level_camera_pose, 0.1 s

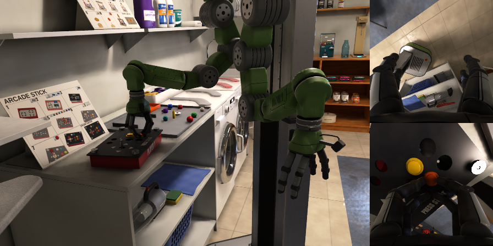R -202 403 1200, 0 100 0, 88 0 47, 18, tips 18 -17 146, 18 17 146, -18 11 144, -18 -11 145. L 298 401 734, 0 100 0, -79 0 -62, 126, tips 18 74 147, 18 -74 147, -18 -74 147, -18 74 147. Base. Camera 477, -1 29 96, 100 5 0
R450601550500600500588500547018t500500500i500500500m500500500r500500500 L574600433500600500421500438126t500500500i500500500m500500500r500500500 B500500500

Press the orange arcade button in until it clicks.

R450601550500600500588500547003t500503499i500497499m500502501r500497501 L575600434500600500421500438126
